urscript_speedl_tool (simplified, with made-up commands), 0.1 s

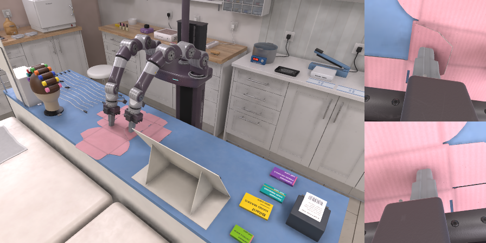R -416 843 1190, -12 98 -17, -83 0 56, 0. L -276 816 1096, -21 97 -7, -82 -14 55, 0. Base. Camera 860, 1 57 82, 100 -2 0

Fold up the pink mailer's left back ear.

right: speedl(in_tool([0.020, 0.071, -0.073, 0.00, 0.00, 0.00]), a=5)
right: rq_move(255)
left: speedl(in_tool([-0.012, 0.011, 0.095, -0.07, 0.05, -0.01]), a=5)
left: rq_move(255)
set_base([0.000, 0.000, 0.00])
